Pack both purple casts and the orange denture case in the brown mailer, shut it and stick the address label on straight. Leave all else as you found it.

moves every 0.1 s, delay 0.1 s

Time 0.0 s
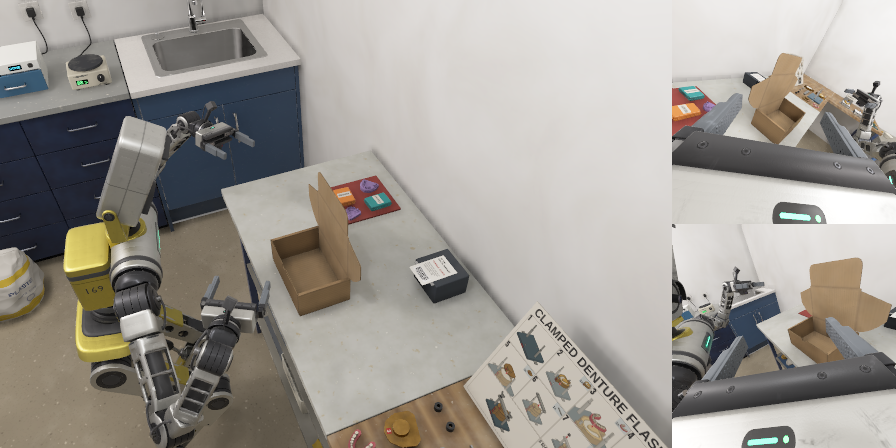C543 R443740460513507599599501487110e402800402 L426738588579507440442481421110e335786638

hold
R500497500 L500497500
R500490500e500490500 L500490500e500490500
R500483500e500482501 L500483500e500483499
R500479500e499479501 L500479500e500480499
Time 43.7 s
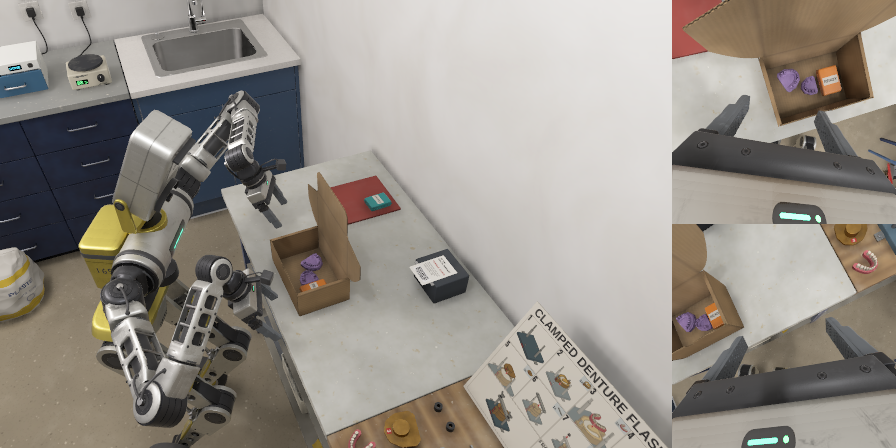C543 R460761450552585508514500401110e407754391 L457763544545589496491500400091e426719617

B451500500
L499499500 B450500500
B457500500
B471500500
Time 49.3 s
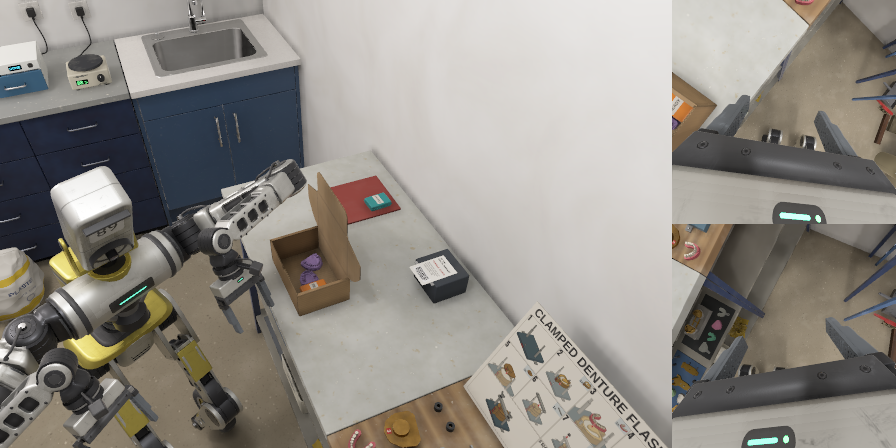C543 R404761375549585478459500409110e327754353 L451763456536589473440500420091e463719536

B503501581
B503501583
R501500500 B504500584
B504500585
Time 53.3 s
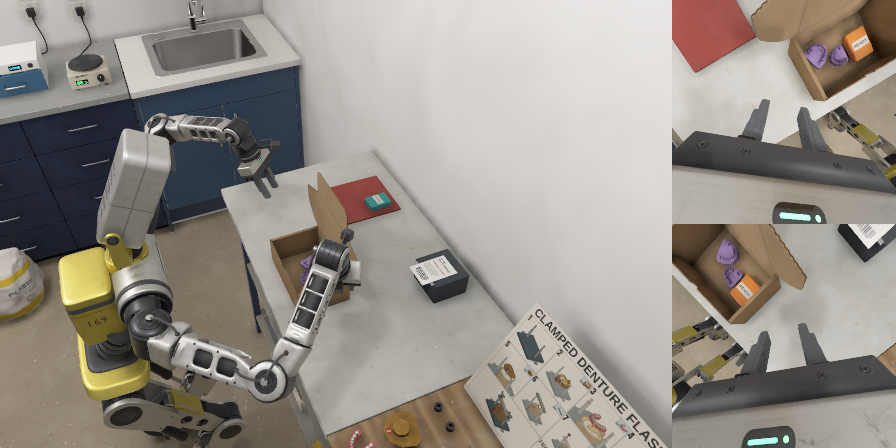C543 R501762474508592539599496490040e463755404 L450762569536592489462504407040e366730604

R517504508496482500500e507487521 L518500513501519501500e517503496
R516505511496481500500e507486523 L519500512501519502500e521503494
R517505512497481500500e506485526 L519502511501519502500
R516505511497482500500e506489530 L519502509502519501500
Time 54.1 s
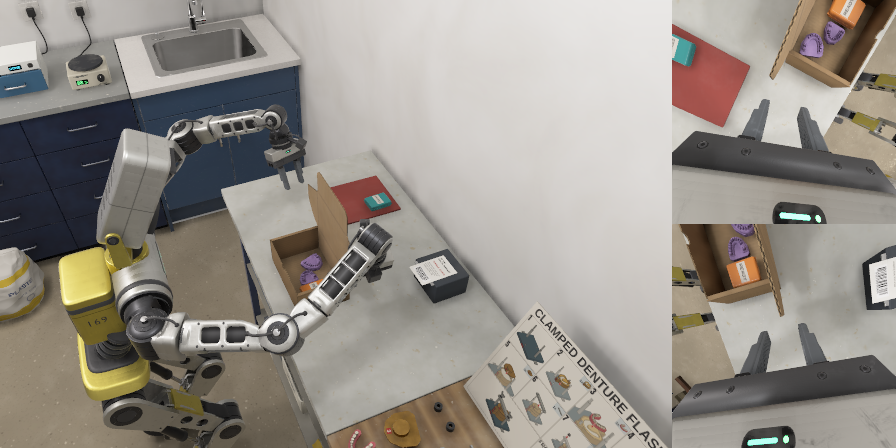C543 R514765482490595529593499537040e468744425 L467763577521594474418502443040e385731597

L517505502501515501500
R500500500 L513503501501511501500
L507502501501506500500
hold
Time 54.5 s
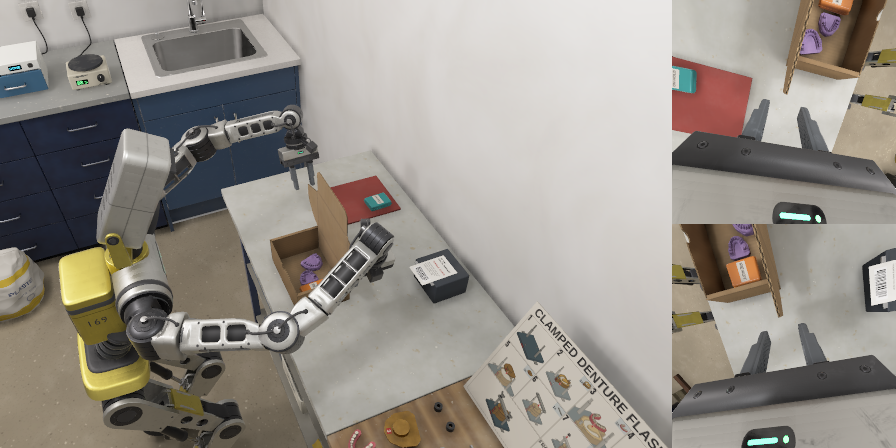C543 R514765482490595529593498538040e468744426 L474765578513595472408501461040e396732589

L500500501
hold
R499500501 L501499499
R497501507503500501500 L503500494497500499500
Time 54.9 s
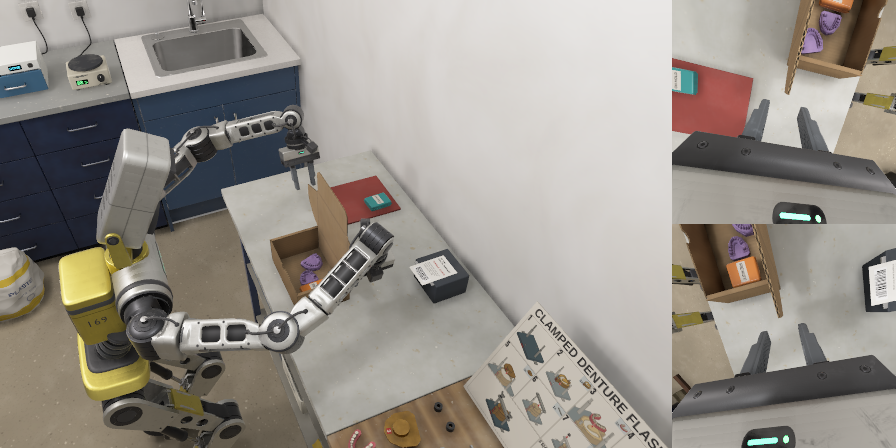C543 R514765482490595529593498538040e468744426 L474765578514595472408502461040e397732589

R495502513506500503500 L506501489494500498500
R495502516507500504500 L507502487492499498500
R495502516507500503500 L506501487492499498500
R496501511504500502500 L504500492495500498500
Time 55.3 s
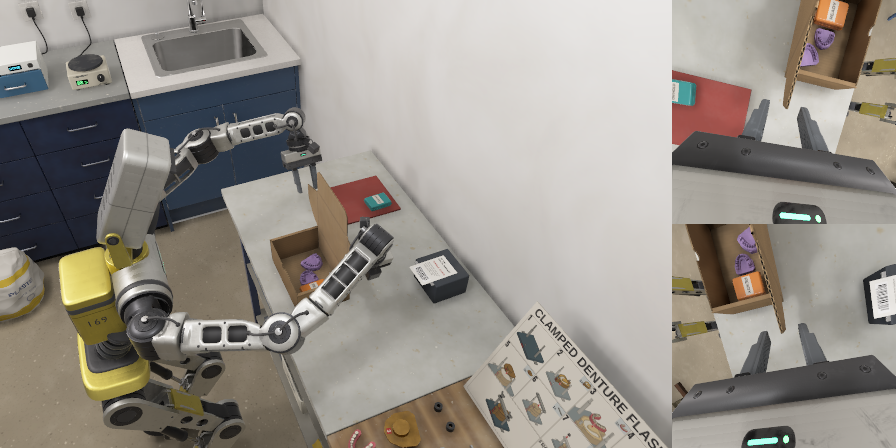C543 R512766488486592537593499538040e468746427 L476766574516592464408501460040e398734589

hold
hold
hold
R500500500500500500460 L500500500500500500460
hold
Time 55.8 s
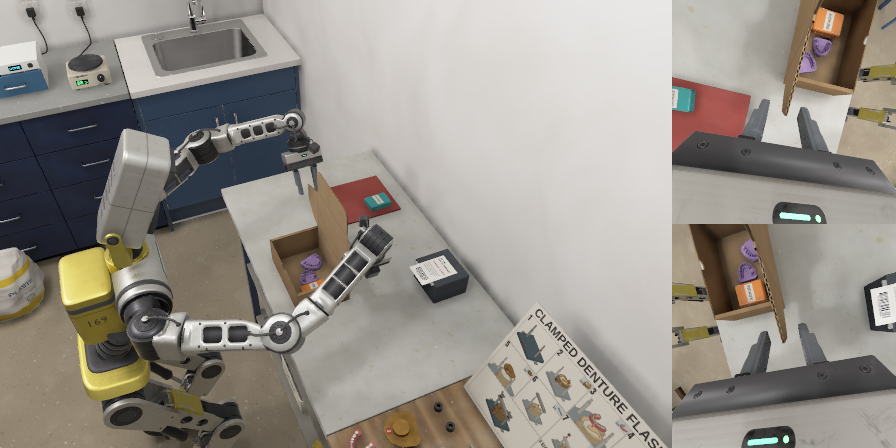C543 R511766490485591539593499538040e468747428 L477766572517591461408501461040e398735589

hold
hold
R498500499501503500500 L498501499500497500500
R495500498501508500500 L495501498500491500500
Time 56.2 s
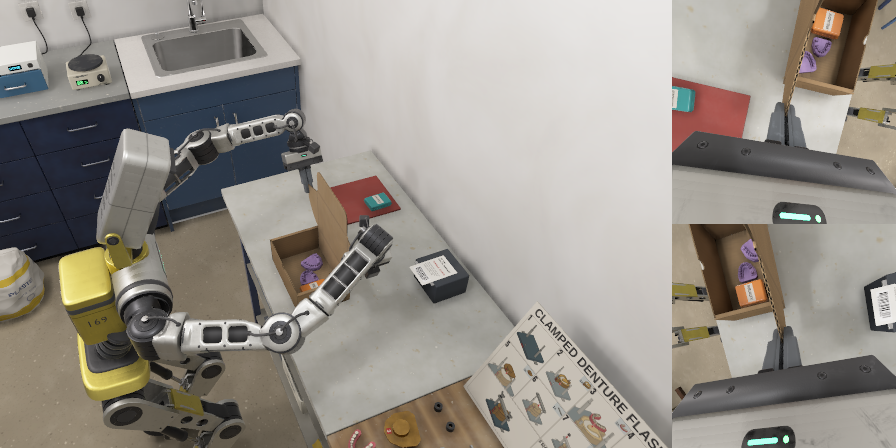C543 R511766490485591539593499538002e468747428 L477766572517591461408501461002e398735589

R492500498501513500500 L492502496500486500500
R490500498501517500500 L491502494500483500500
R489500498501519501500 L490502493500482501500
R488500499501519501500 L491502492500481501500
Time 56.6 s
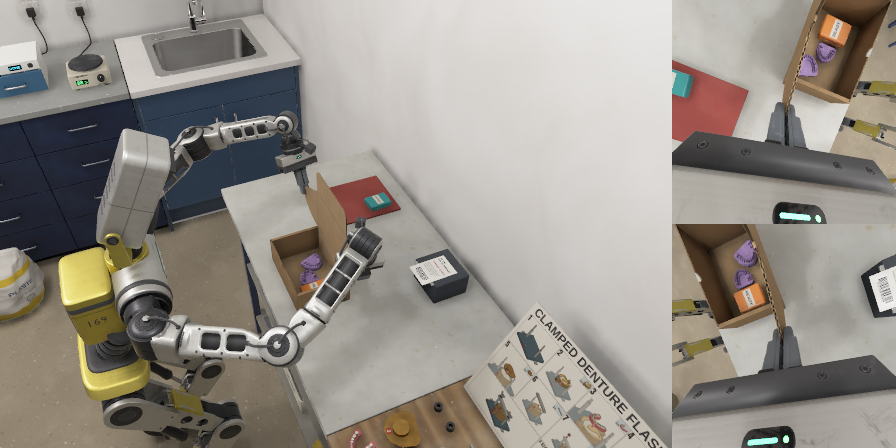C543 R508766489493591542598498521002e468750420 L474766571525590465417501444002e391735594

R488500500501519501500 L491502492500480501500
R488499501501519501500 L492502491500480501500
R488499502500519501500 L493502490500481501500
R489499503500519501500 L494502490500481501500e492490501
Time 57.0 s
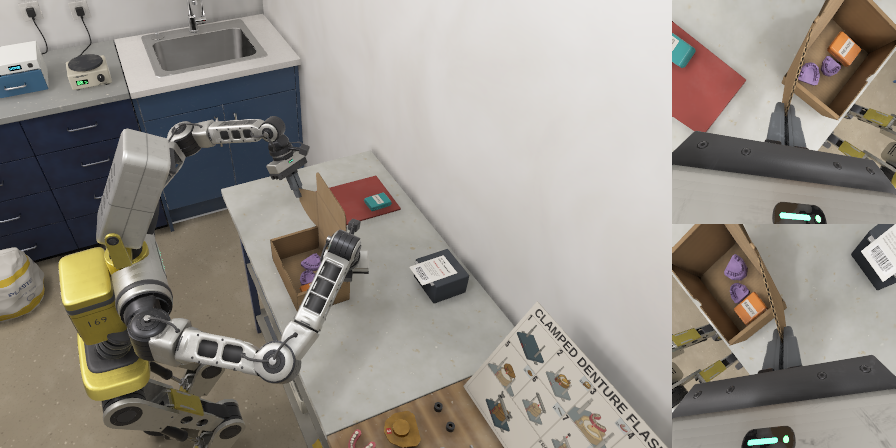C543 R503766488505590542600499492002e466752412 L470766567534590473436501423002e383734598

R489500504501519501500 L495502489500481501500
R489500505501519501500 L496502489500481501500
R489500506501519500500 L496502489500481501500
R489499506500519500500 L497502488500481501500
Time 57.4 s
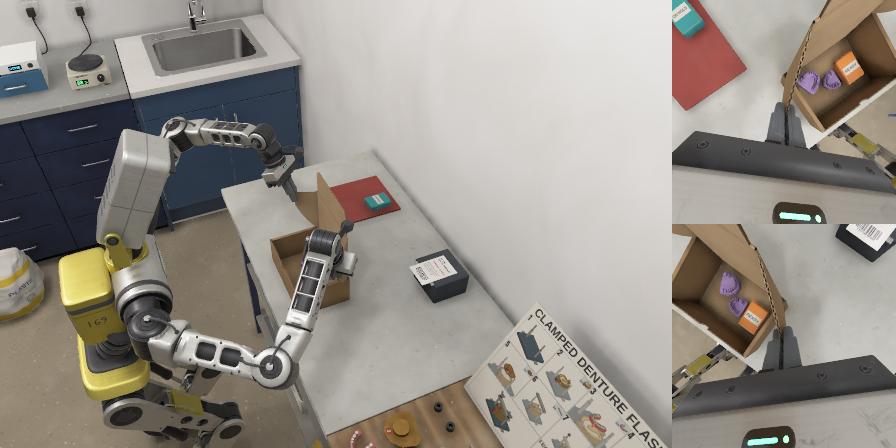C543 R498766489516590540593500463002e465752410 L467766563540590483461500408002e380730599

R490499507500519501500 L498502488500481501500
R491500508500519501500 L499502488500481501500
R491500508501518500500 L500502488500481501500
R491500509501518500500 L501502488501481501500
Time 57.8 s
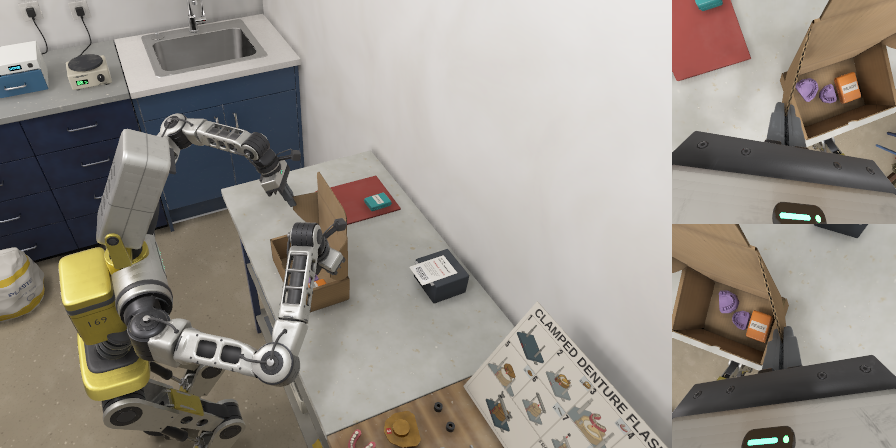C543 R494766492527590533579500438002e466750412 L466766558543590495488500401002e381726597

R492500510500519501500 L501502488501480501500
R493499511500519501500 L502502488500480501500
R494500511500519501500 L503502489500481501500
R494500511500519501500e502487516 L504502489500481501500e515487482
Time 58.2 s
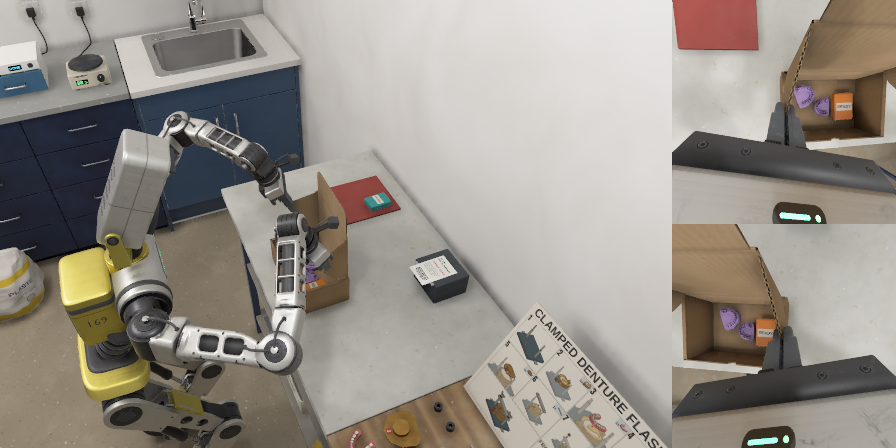C543 R490766496536590523555500416002e468748420 L466766552542590509521500402002e387720591

R493503508502515497500e500486508 L502504490502484498500
R490507504505510491500e499496497 L497509492504489492500
R489511499507505487500 L492513494506495487500
R489512496507501484500 L489515496507499485500
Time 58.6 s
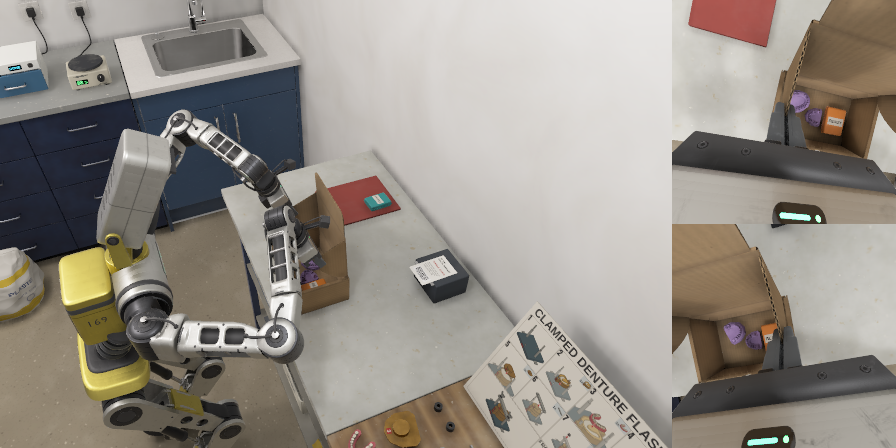C543 R487768499545587519538500407002e467745421 L466767548545587519540500408002e389717587

R490514495507499483500 L489516497508500484500
R491515496507498483500 L490517497508501484500
R492514496506499485500 L492516498507501486500
R494512497505499488500 L494513498506501489500
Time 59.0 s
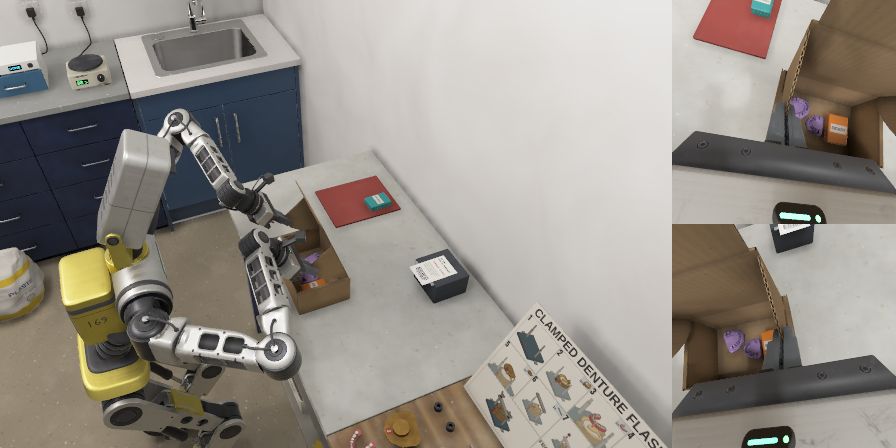C543 R482774497568568528538500408002e466751413 L461774546568568528539499408002e387718589

R496508498503499492500 L496509499504500493500
hold
hold
hold
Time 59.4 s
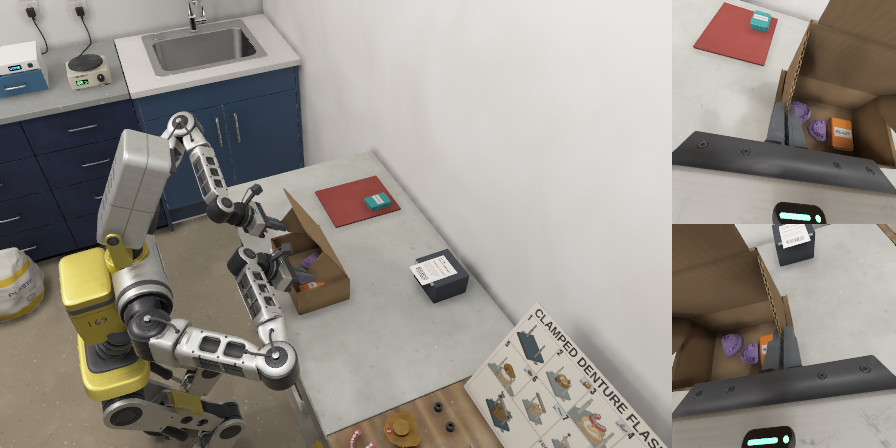C543 R481777496574560531539500408002e466753412 L460777546574560531539500408002e389720589

L500501500500500501540
L500501500500500501540
L500501500501500501540
L501500500501500500540
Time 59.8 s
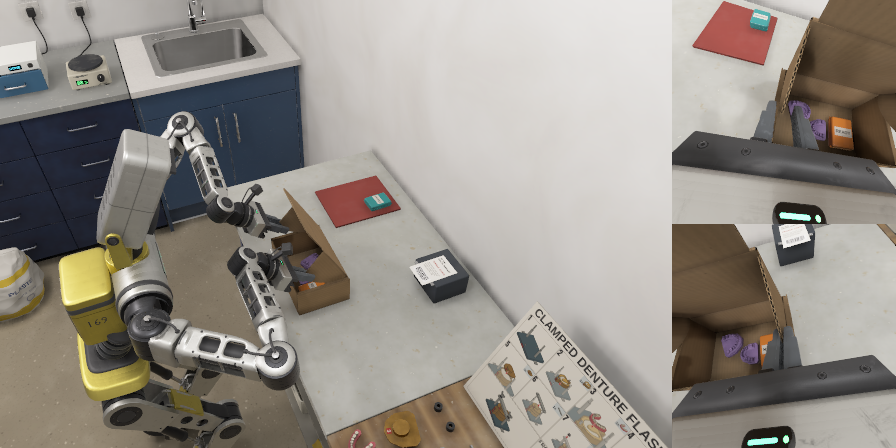C543 R481777496574560531539500408002e466753412 L460777545574560530538500408038e389720589

L501499501500500500540
L500500501500499500540
L500500500500499500538
L500500499500500500500
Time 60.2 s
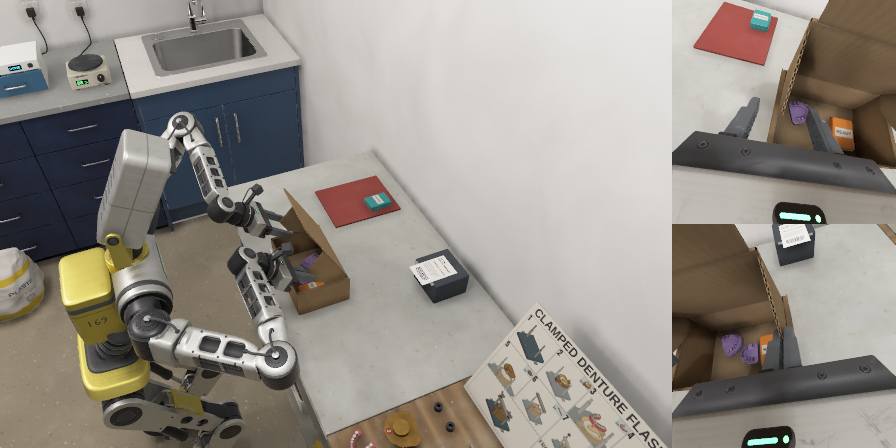C543 R481777496574560531539500408002e466753412 L460777546574560531539500408081e389720589

hold
hold
L499493500501503501500e493493501
L497482501503507502500e483488505
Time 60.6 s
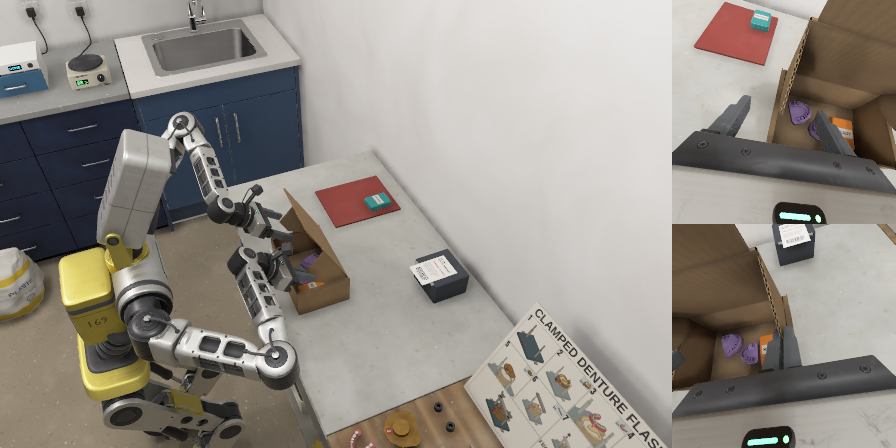C543 R481777496574560531539500408002e466753412 L460777545573560531538500408089e389720589

L495471501505512503500e474487508
L495465502506515505500e469487510
L496461503506516505500e467489509
L498460504507516505500
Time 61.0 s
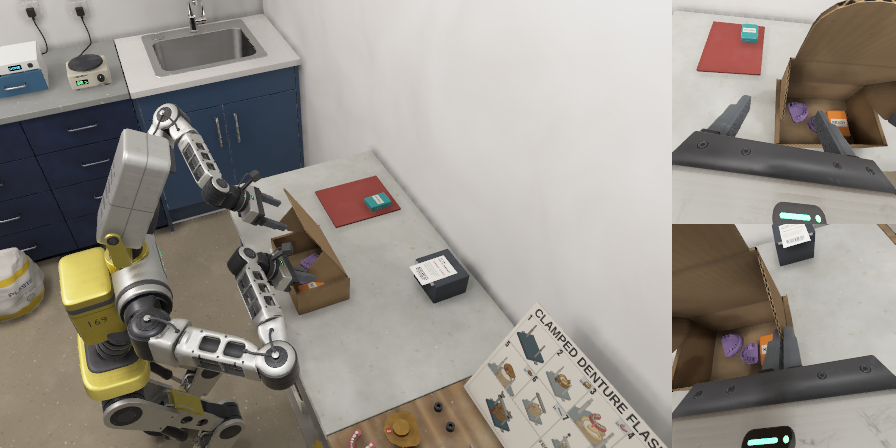C543 R481777496574560531539500408002e466753412 L458762546575563520518510402089e375713593

L500460505507517505500
L502461507507517505500
L503461509507517505500
L504461509507517505500
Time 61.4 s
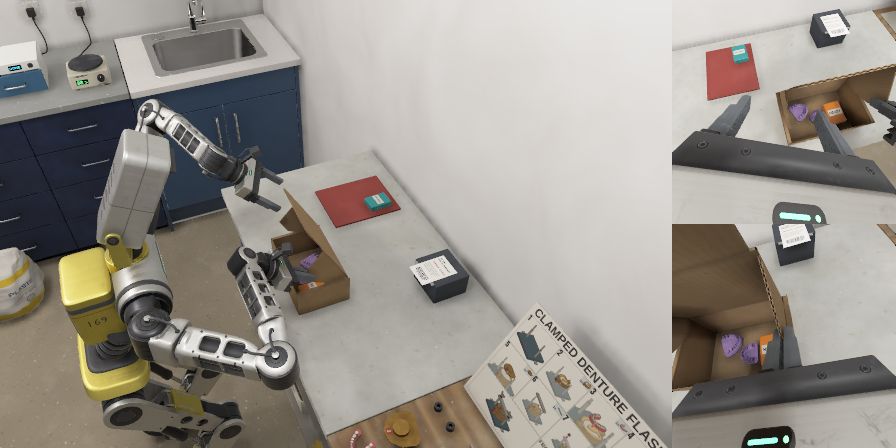C543 R481777496574560531539500408002e466753412 L458745549574567508492521403089e367712595

L504462508507517505500e495495498
L504464507507517505500
L506468504508517505500
L509474499508517505500
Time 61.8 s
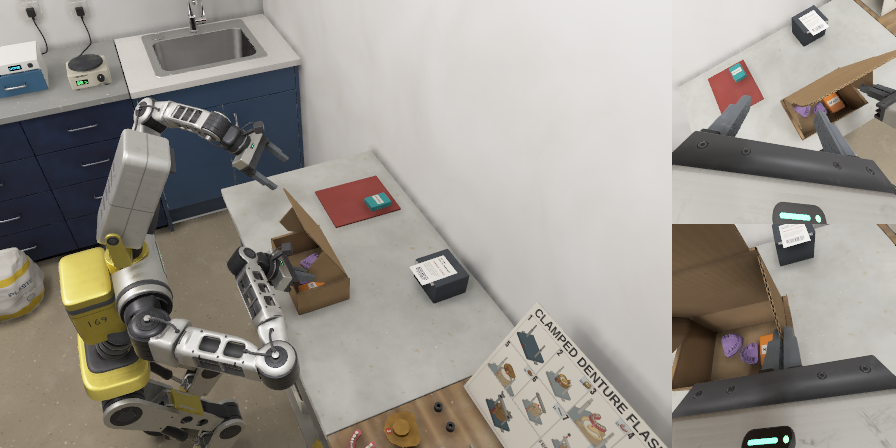C543 R481777496574560531539500408002e466753412 L460731552570572498469528409089e365711595

L513482493507516505500
L517491487507516505500
L520499480507517505500
L523506475507517505500
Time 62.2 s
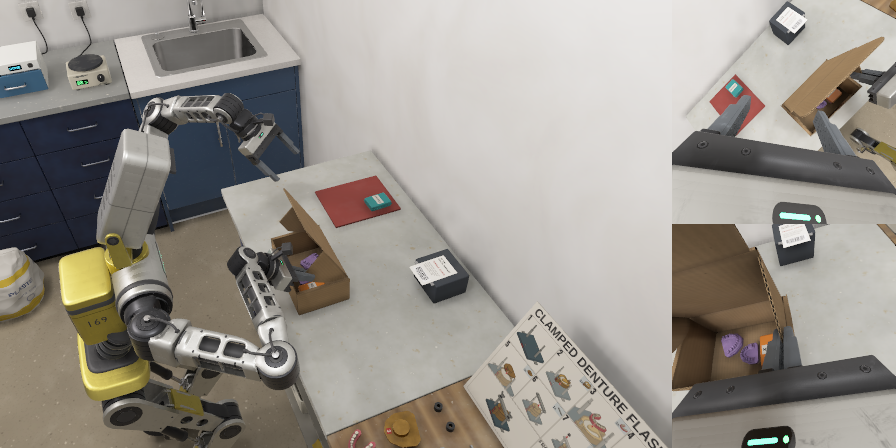C543 R481777496574560531539500408002e466753412 L467724547561579489443534425089e377708588

L525510472507516505500
L526512471507516505500
L526512470507517505500
L525513470507517505500
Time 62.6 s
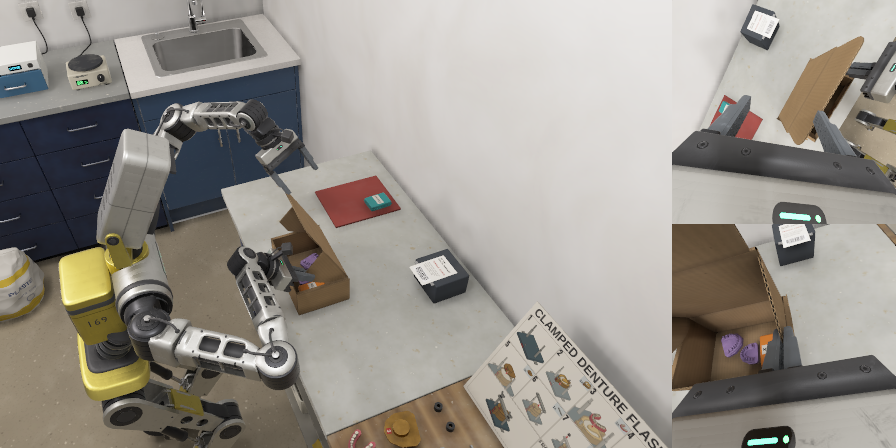C543 R481777496574560531539499408002e466753412 L478729534550585483423535446089e392709578

L519514472506515504500
L508515475504512504500
L496517480502507504500e506501493
L484519486500503503500
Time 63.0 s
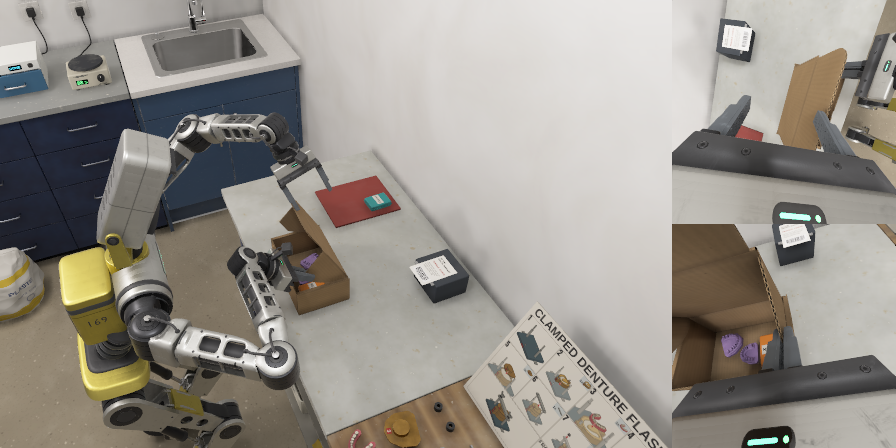C543 R481777496574560531539500408002e466753412 L483735524542589481413533462088e401710570

L479523490499501503500
L482529493498500504500
L488533495498499504500
L493534498499500505500
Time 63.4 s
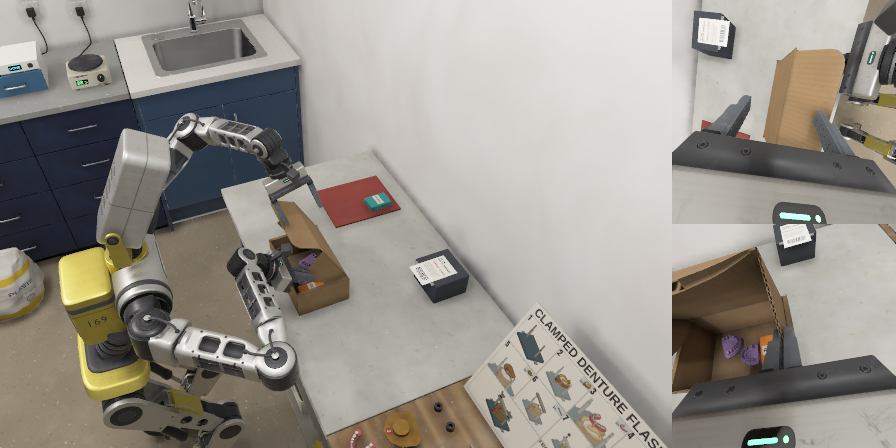C543 R481777496574560532539500408002e466753412 L475747520537590478411528463088e399713575

L499534500498500506500
L504534502497500507500
L508532504497500508500
L511529505496500510500
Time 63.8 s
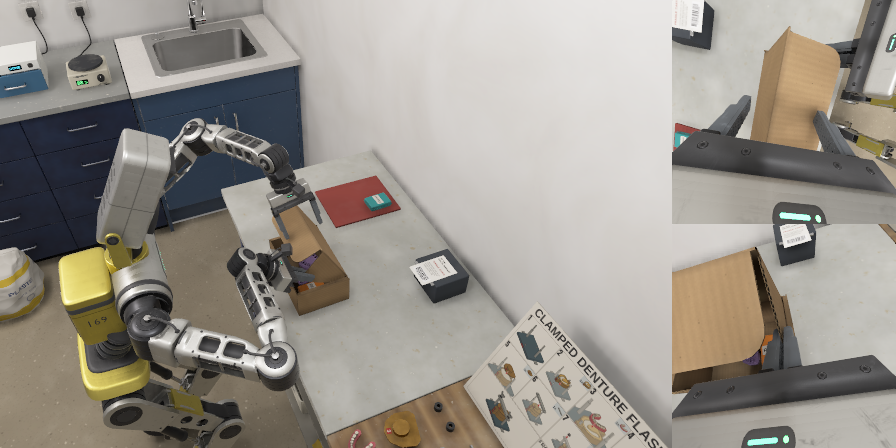C543 R481777496574560532539500408002e466753412 L476758520530592475410519462088e401718576

L512524505496500510500
L510518505497500508500
R500500500 L507511504499500505500
hold
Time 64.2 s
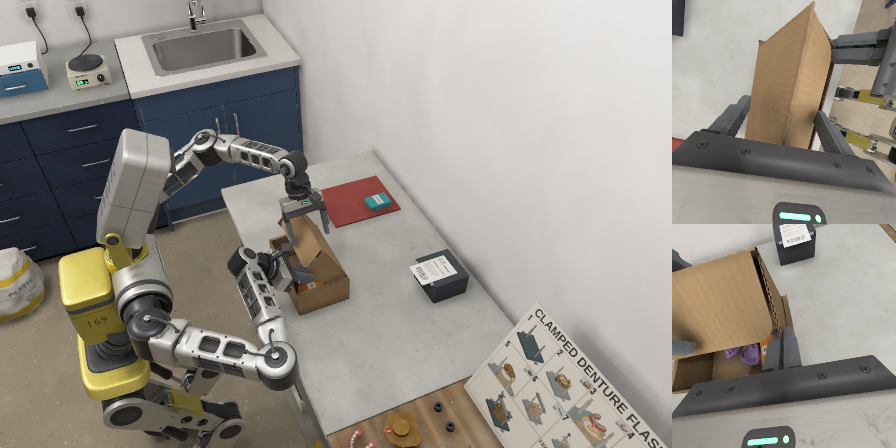C543 R481777496573560531539500408002e466753412 L480767522516594470408504462089e408726573

L502502501500500500500
hold
hold
L501501501501499499467
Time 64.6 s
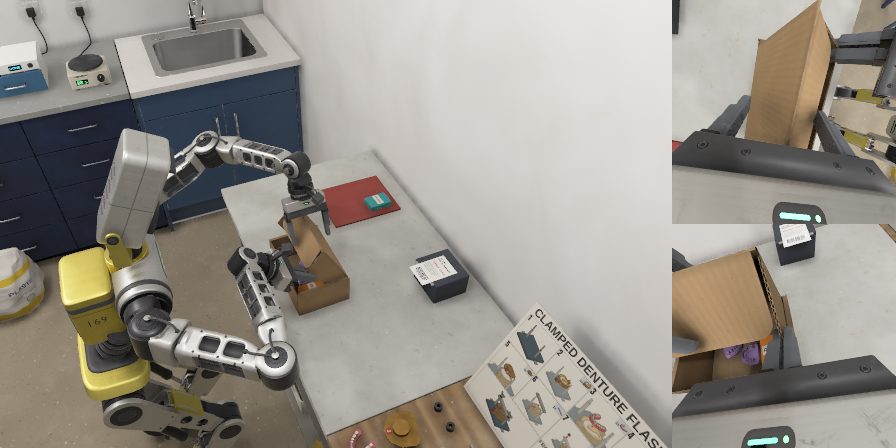C543 R481777496573560531539500408002e466753412 L480767522516594469408503462089e408726573

hold
hold
L501499500500500500497
hold
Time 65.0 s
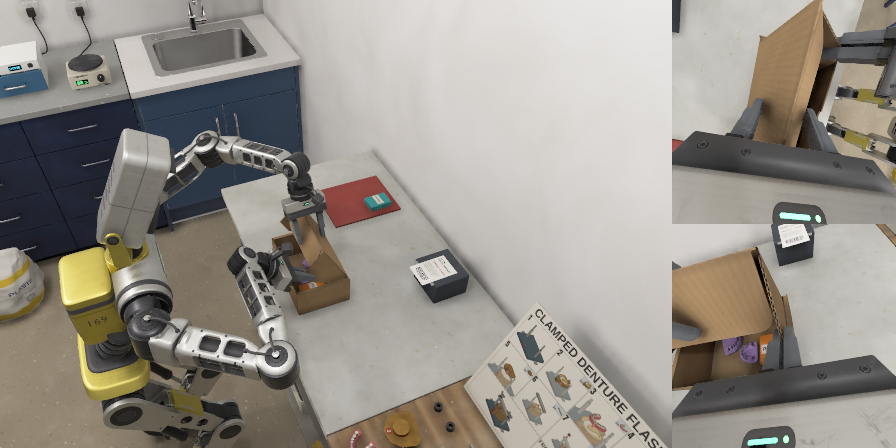C543 R481777496574560530538500408002e466753412 L480768523516594470408503461055e408726573

hold
R499500501501499500522
hold
hold
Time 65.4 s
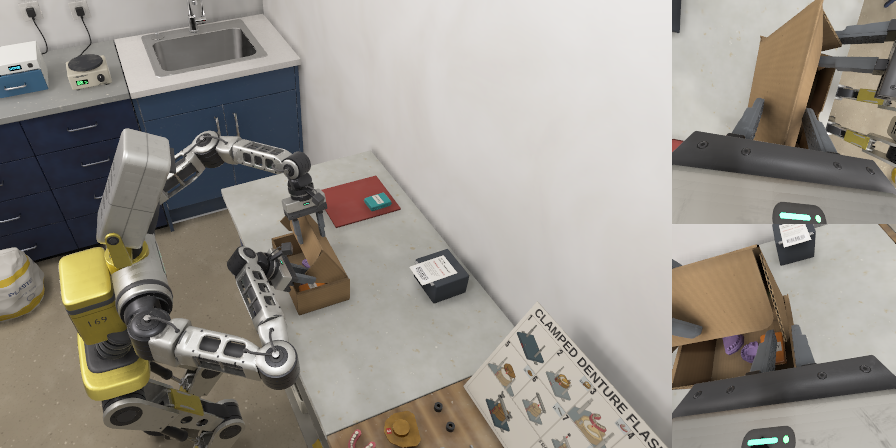C543 R480777496574560531539500408024e466753412 L480768523516594470408503461055e408726572

hold
R500501499500500501500
R494507497498500505500
R488511493496500507500
R490503485493496503500
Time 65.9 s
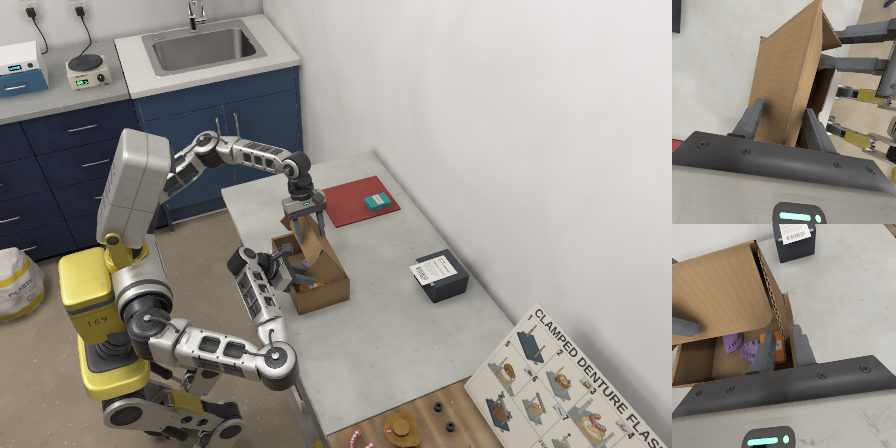C543 R480778496572563531539500408024e466753412 L480767523516594470408503461055e408726572

R496493477491492497500 L499501500500500499500
R503487474491490493500 L497503499502500495500
R504490483494492494500 L497504499502500495500
R502495494497497497500 L498503499
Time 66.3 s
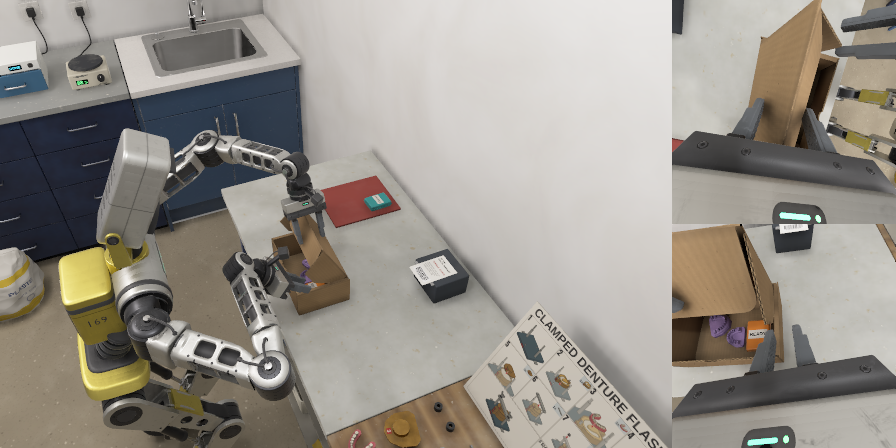C543 R478777487570565530548489413024e463751403 L480768522519594471408507461055e407725574

R501500500
hold
hold
hold
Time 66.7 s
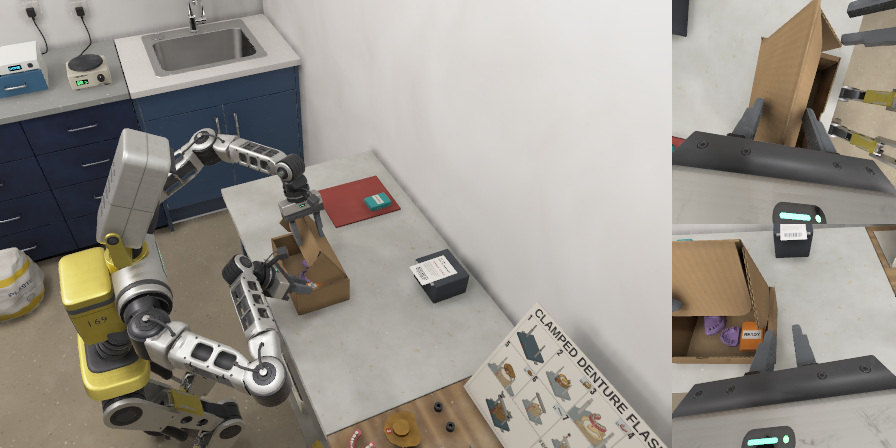C543 R478776486571564530550485414024e462751401 L479768522521594472408509461055e407725575

L500500500500500500500
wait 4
R502497497498498498500 L499501499500500499500
R504495494497496496500 L497503499501500496500
R511494492494492493500 L494507498504500492500
R520495493492490491500 L493511497506500488500
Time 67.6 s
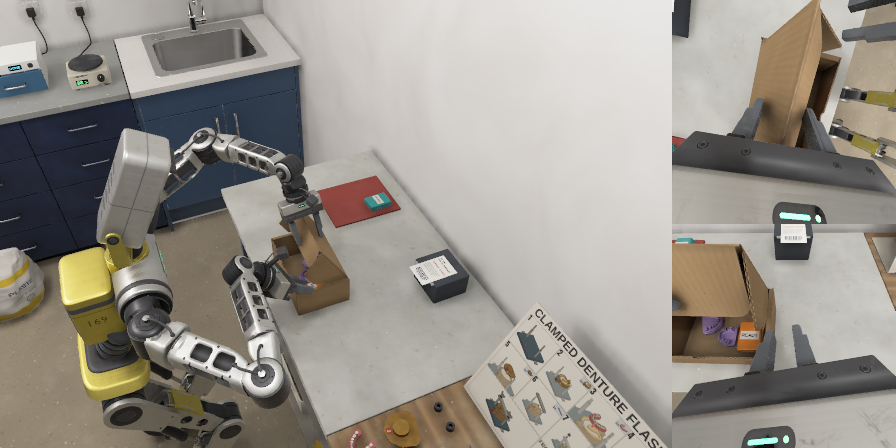C543 R479774484572562531553481417024e460750397 L479769522525593473409514461055e405724577

R527498498491489489500 L492513497506500486500
R530501502491488489500 L492514497506500486500
R533503505491488489500 L493515497506500486500
R534504506491488489500 L494515497506500486500
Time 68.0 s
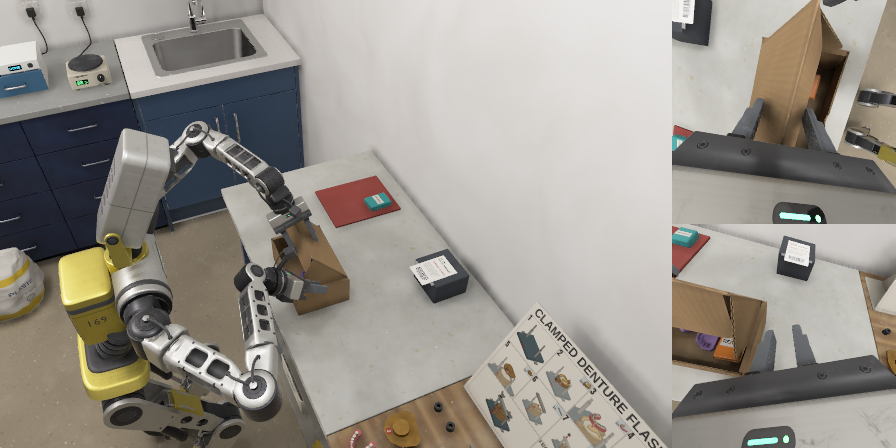C543 R489774483575556535560463429024e457751393 L476773521542589481413533463055e400722581

R534505507491488489500 L495516498506501486500
R534505507492488489500 L495516498506501487500
R534505507492488489500e499499499 L496514499505500489500
R534504507491489489500 L498511499503500492500e501499498
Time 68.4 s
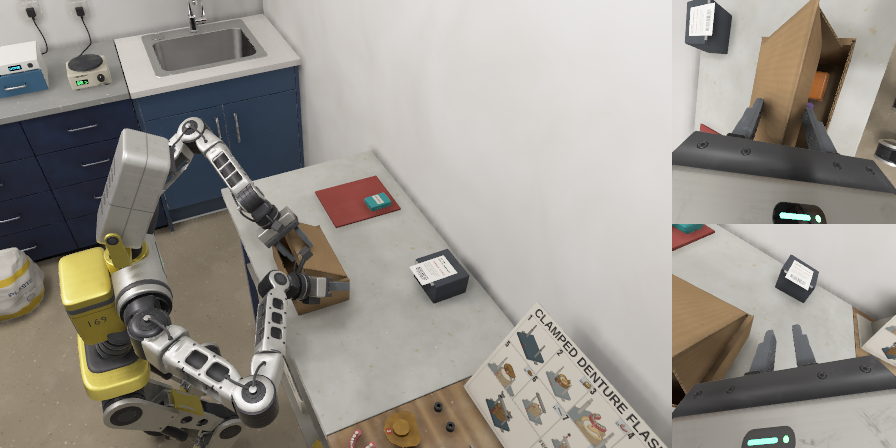C543 R506776487577547543564443449024e456753391 L473779519562578489424557468055e397720582

R533503507491489488500 L499507499501500496500
R533505508491488489500
R533506507491488489500
R533505508492488489500
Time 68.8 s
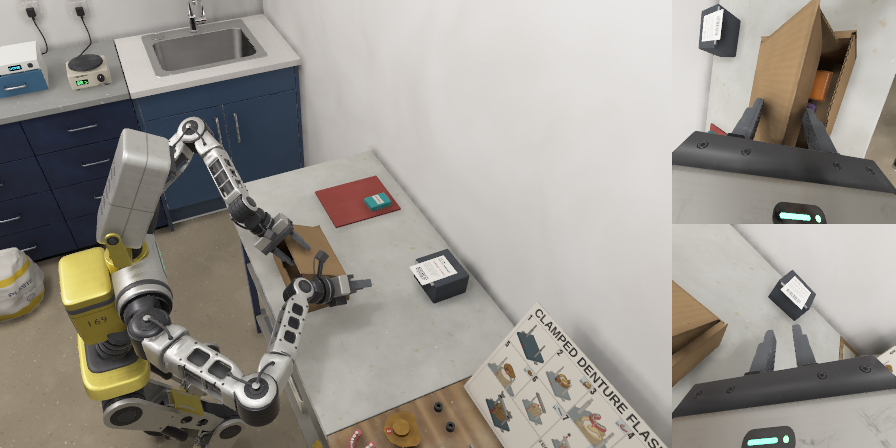C543 R520777490576541550560426469024e458753394 L472781519567574491428562469055e397720582

R533505508492488489500
R532505508491488489500
R531505510491488489500
R530506512491488489500
